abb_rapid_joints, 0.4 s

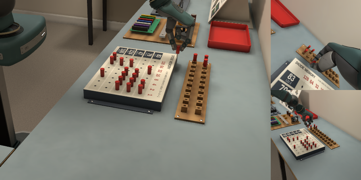R joints 5 22 104 16 0, 643 -40 82, 1 0 -100, 100 -9 1, 0, tips 15 37 124, 16 57 125, 7 44 67. Torso joints 485. Camera 631 -936 447, -11 86 -51, 99 15 4
MoveAbsJ [5.4,22.0,104.4,16.1,-0.2], vmax, fine, tool0;
g_MoveTo 0.0;
Set_thumb [15.3,36.7,123.7];
Set_index [15.9,56.9,125.2];
Set_middle [6.6,44.3,67.2];
Set_torso [485.1];

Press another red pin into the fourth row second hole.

MoveAbsJ [8.8,8.2,123.6,11.4,0.1], vmax, fine, tool0;
Set_thumb [16.2,51.1,119.2];
Set_index [17.9,43.2,120.3];
Set_middle [6.7,44.3,62.6];
